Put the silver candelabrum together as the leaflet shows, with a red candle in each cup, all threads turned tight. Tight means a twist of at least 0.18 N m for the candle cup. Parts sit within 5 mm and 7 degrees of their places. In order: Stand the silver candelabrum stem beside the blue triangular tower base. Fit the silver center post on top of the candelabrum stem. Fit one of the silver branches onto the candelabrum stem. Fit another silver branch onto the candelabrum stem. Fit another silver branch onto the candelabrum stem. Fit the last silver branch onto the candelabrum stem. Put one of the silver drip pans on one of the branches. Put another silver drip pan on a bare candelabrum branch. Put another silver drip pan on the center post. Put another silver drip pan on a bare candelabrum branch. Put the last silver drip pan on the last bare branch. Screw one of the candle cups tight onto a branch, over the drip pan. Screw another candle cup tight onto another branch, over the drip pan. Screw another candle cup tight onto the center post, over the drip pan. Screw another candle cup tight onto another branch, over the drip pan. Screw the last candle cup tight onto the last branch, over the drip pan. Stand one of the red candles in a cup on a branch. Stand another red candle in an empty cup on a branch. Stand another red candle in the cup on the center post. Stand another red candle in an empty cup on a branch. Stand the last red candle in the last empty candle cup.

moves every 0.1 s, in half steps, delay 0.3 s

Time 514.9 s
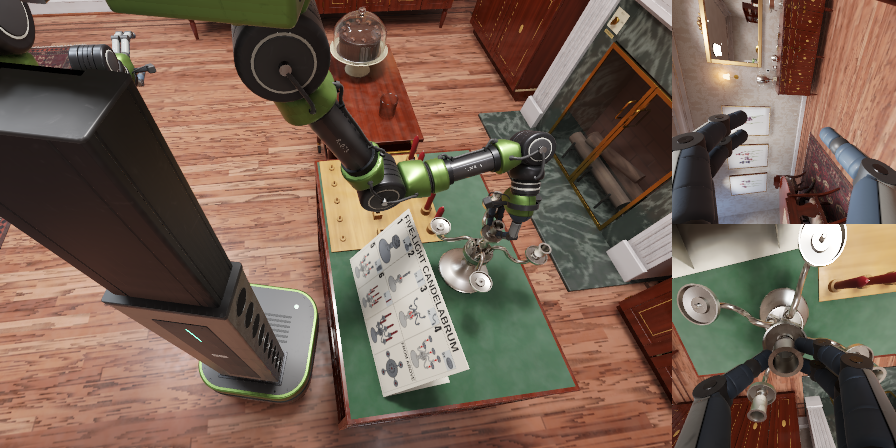C557 R607690372500600500501500600021t500481644i512520646m488517646e524644372 L355645483487518598502598482080t500549646i512452647m488452647e372654353

R497498499500380500500
R499498498500372500500i500499500
R499498498501370497500
R499498498501370497500
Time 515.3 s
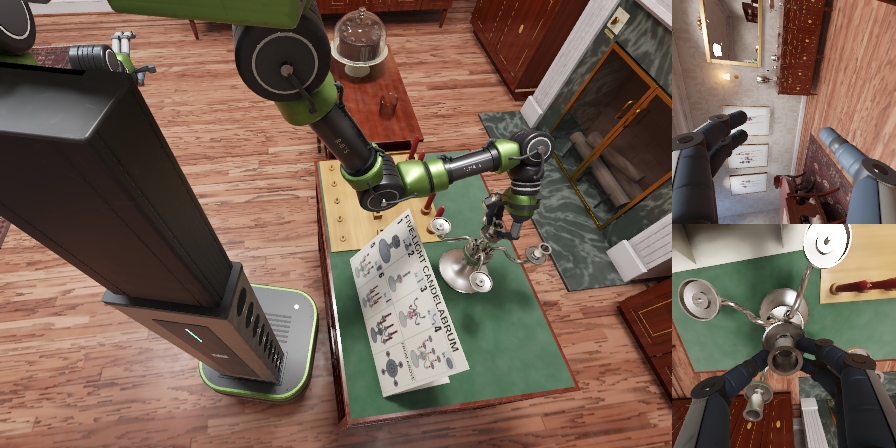C557 R607690372499600500468499595025t500479644i512522646m488518646e518647371 L355646483487518597502598482080t500549646i512452647m488452647e372654353

R500496500501370497500
R500496500502398496500t500502500i500498500m500498500
R502496499502446496500t500512496i500490497m500490497
R499498498501506497500t500521491i500482494m500483493
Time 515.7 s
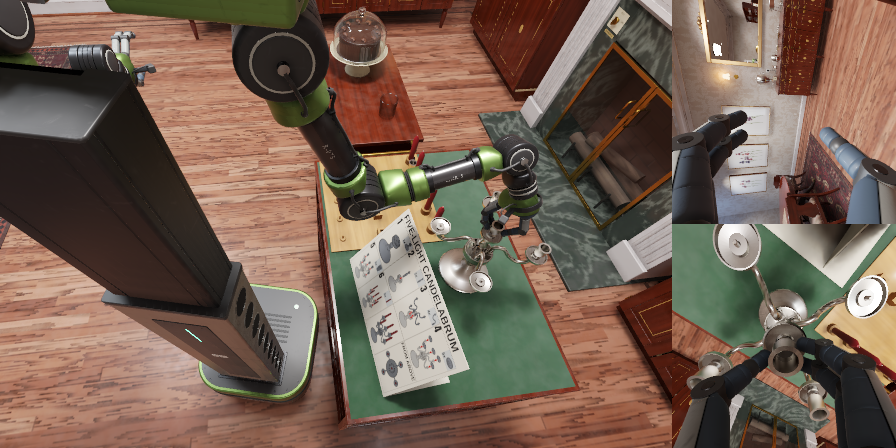C557 R607690372498600499413498549025t500479644i512522646m488518646e509651367 L355646483487518597502598482080t500549646i512452647m488452647e372654354

R498498497500562500500t500522490i500481493m500482493
R498496497500600500500t500519492i500483494m500484494
R498496497499620498500t500517494i500484495m500486495
R499496496498628497500t500516494i500485495m500487495
